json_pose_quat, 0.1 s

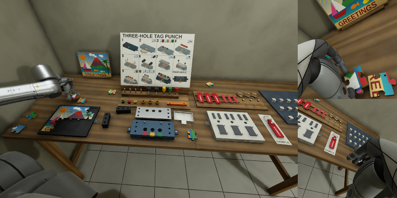R 479 -427 1049, 0 0 -100, 99 14 0, 104, tips 9 -10 133, 25 112 135, 7 113 135, -11 113 131. L 447 719 878, 1 -1 -100, -76 -65 0, 21, tips 15 -24 122, 18 -74 124, 7 -49 68, -11 -46 60. Base. Head 28 42. Camera 126 40 1384, 66 35 -67, 47 -88 0
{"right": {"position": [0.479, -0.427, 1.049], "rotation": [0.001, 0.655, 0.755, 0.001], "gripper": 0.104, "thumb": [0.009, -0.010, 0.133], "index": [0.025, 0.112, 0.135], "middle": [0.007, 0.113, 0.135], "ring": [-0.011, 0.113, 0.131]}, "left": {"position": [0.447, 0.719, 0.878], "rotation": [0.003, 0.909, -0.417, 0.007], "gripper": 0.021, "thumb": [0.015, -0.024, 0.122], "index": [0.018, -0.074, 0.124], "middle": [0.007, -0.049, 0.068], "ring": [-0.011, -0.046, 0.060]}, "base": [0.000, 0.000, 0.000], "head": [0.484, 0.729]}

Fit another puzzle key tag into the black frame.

{"right": {"position": [0.479, -0.427, 1.050]}, "left": {"position": [0.422, 0.703, 0.878], "rotation": [0.008, 0.827, -0.562, 0.011], "gripper": 0.006, "thumb": [0.016, -0.034, 0.120], "index": [0.020, -0.063, 0.120], "ring": [-0.011, -0.046, 0.061]}}
